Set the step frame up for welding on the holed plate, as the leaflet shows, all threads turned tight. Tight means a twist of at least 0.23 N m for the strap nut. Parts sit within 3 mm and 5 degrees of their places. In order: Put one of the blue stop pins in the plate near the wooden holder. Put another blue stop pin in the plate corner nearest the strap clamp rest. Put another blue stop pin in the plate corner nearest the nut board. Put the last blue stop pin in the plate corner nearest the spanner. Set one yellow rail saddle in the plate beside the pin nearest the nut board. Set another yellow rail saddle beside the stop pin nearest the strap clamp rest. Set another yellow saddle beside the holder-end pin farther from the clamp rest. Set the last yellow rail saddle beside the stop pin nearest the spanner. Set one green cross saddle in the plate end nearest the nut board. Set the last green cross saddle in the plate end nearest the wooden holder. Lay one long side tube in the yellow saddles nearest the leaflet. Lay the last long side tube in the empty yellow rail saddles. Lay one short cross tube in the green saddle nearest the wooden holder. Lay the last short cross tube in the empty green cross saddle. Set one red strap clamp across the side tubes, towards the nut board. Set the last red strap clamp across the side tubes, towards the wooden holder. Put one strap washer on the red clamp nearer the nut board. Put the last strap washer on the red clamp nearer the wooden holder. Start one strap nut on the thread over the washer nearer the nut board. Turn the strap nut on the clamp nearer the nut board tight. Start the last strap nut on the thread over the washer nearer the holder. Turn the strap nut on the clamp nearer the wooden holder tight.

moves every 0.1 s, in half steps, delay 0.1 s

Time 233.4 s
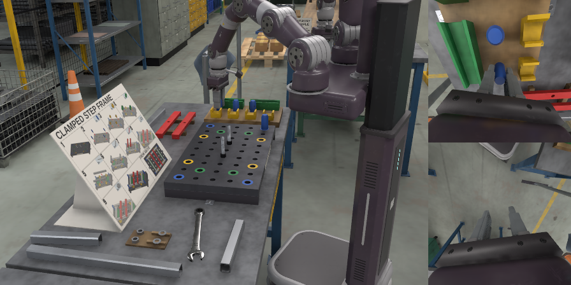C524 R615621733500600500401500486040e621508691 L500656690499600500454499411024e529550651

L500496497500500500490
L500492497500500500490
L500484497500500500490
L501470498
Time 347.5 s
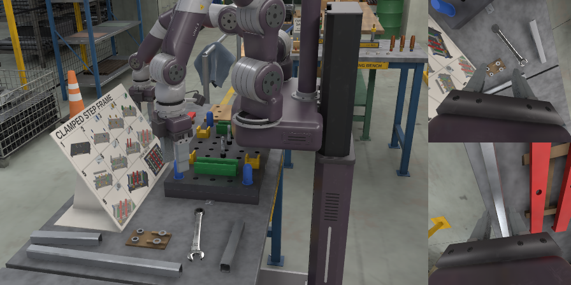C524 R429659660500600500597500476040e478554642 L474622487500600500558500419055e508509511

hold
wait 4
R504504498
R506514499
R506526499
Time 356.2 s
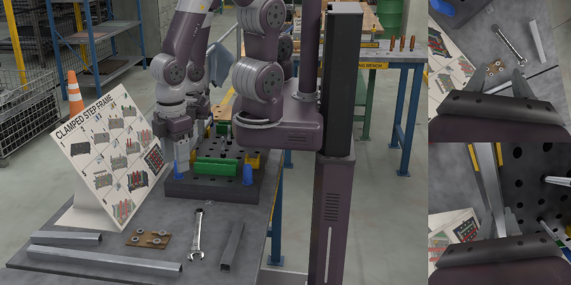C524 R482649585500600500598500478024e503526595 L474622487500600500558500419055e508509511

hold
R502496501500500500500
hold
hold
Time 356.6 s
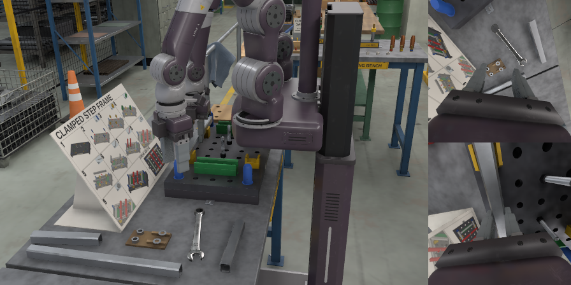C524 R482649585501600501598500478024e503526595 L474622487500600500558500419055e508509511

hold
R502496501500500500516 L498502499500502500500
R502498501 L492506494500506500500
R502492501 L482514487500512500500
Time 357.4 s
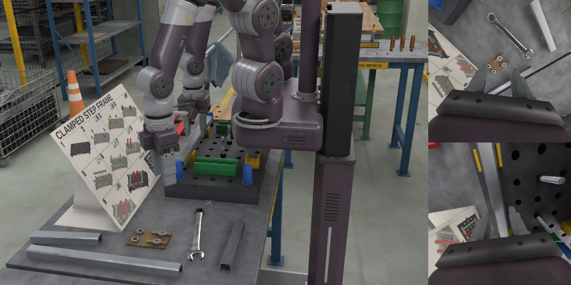C524 R482642585500600500598500478040e506522597 L466628481500600500545500411049e500513505

R473454537500526500500 L441548456499536502500
R461466549501534498500 L439548455499536502500
R458474553501536498500 L439548455498536503496
R457476555500538500500 L439548455498536503500
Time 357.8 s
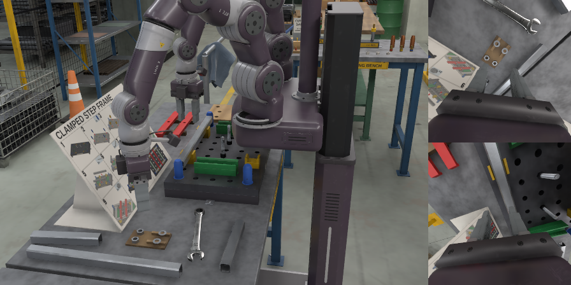C524 R476633593500600500591500459040e510517604 L453639471501600500520500402045e486524496

R457476555500538500500 L439548455499536502500
R457476555502538501500 L441546456499534502500
R458478556502538501500 L447544458498532503496
R458478556502538501500 L456536465498528503500
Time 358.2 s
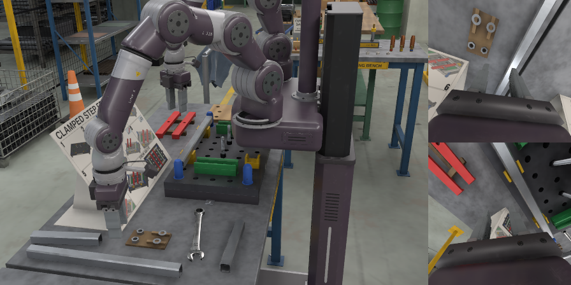C524 R466628604500600500576500435040e508516610 L439650461501600500494500400041e476538488

R464478555502538501500 L465528474498522503500
R472478554502538501500 L474518481498514503500
R481482553500538500500 L484510488499510502500
R492484551500538500500 L490504493499506502500
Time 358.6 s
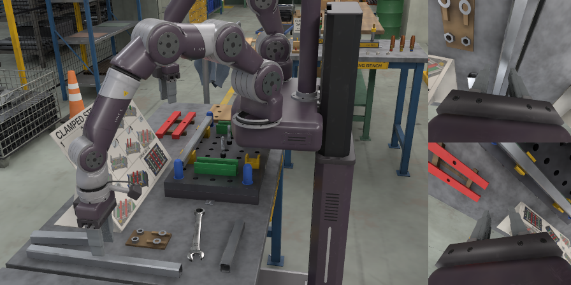C524 R458624616500600500555500416040e507516616 L432656456500600500479500402041e471547484

R502486551502538501500 L495500496
R515490551502536501500
R526492549500536500500
R537494547500538500500
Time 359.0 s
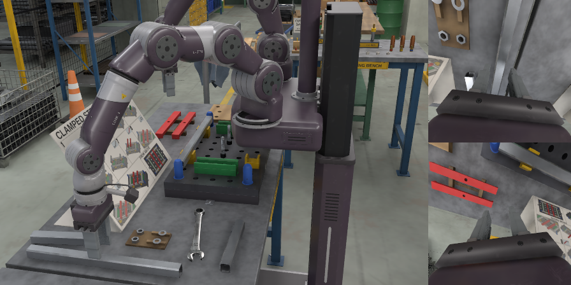C524 R459622625500600500532500405040e508515621 L431657455499600499478499403041e470549483

R545496546501538498500 L502498501500502500500
R553498547501536498500
R558498546500536500500
R559498544500538500500
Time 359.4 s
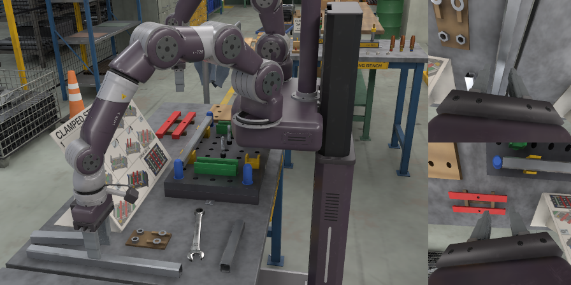C524 R469621636500600500500500400040e514512625 L431657455499600500477499403041e470549483

R560500547501538498500
R560500547501536498500
R558500546501536498500
R558500546501538498500
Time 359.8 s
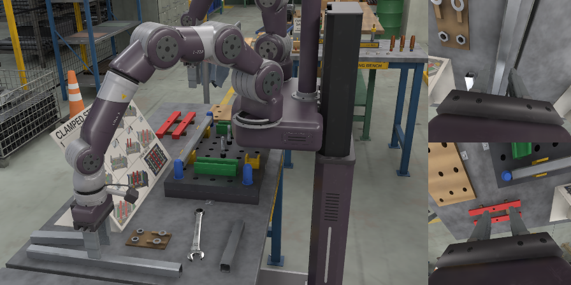C524 R482621646500600499472499404040e521510628 L431657455499600500477499403041e470549483

R560500547501538498500
R561498548501536498500
R560498547501536498500
R561500545500536500500
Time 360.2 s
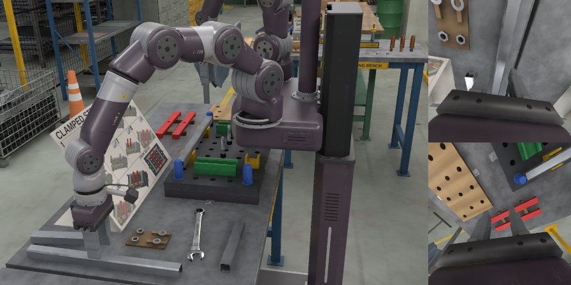C524 R494621656500600500446499416040e528509630 L431657455499600500477499403041e470549483

R561500545500538500500
R560500547501538498500
R558500546502536497500
R552498541501532498500
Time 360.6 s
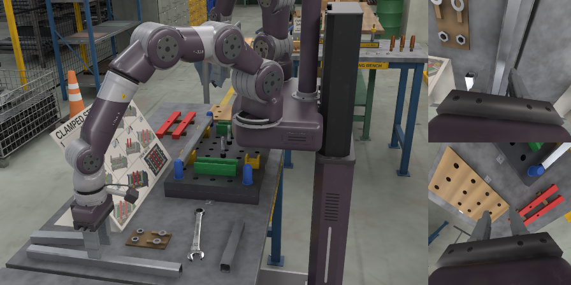C524 R507621665499600499424499435040e533508633 L431657455499600500477499403041e470549483

R545498533501526498500
R534500525501518498500
R521500518501512498500
R513500512501508498500 L502498501
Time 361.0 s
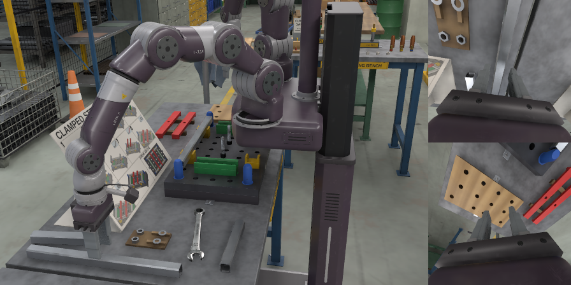C524 R515621671500600499414499449040e536508635 L431657455499600499477499403041e470549483

hold
R503498502
hold
hold
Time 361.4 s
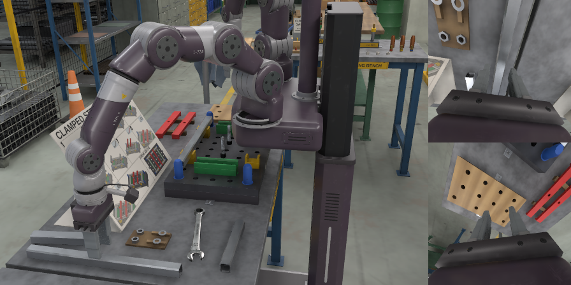C524 R516621672500600500413500452040e536508636 L431657455499600499477499403041e470549483

hold
L501504498
L501512498
L501524498
L501532498
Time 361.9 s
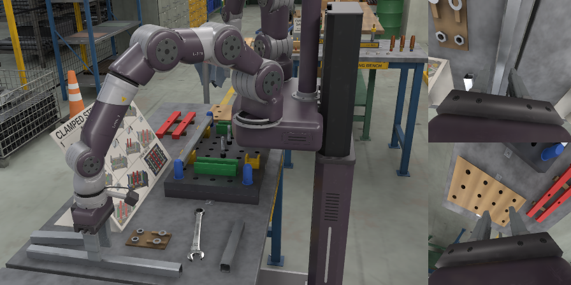C524 R516621672500600500413500451040e536508636 L431659455499600499477499403041e469550483

L503528500
L502518501
hold
hold
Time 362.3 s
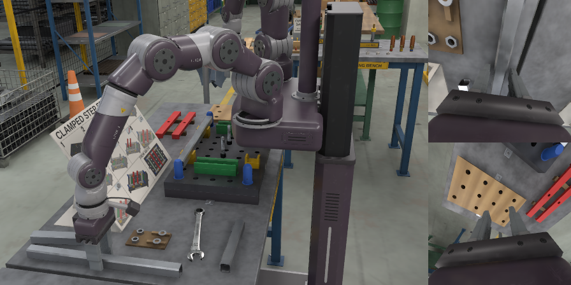C524 R516621672500600500413500451040e536508636 L431665455500600500477500403041e468555482

hold
L502498501500500500480
hold
hold
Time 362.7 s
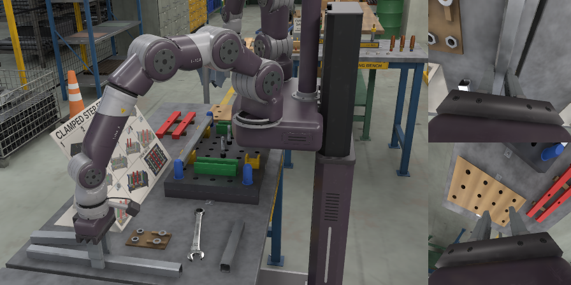C524 R516621672500600500413500451040e536508636 L431665455500600500477499403024e468555482

hold
L500494500500500500490
L500488500500500500490
L500472500500500500490
